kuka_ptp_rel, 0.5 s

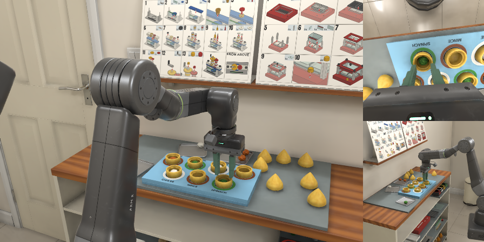R joints 15 31 71 0 76 -1, 557 -198 892, 3 -1 -100, 23 97 -1, 34. Torso joints 266. Base. Camera -307 -278 1385, 91 22 -35, 22 -98 -4

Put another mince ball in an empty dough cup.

PTP_REL {A1 -3.45, A2 4.06, A3 -4.68, A4 -7.53, A5 -11.07, A6 18.75}
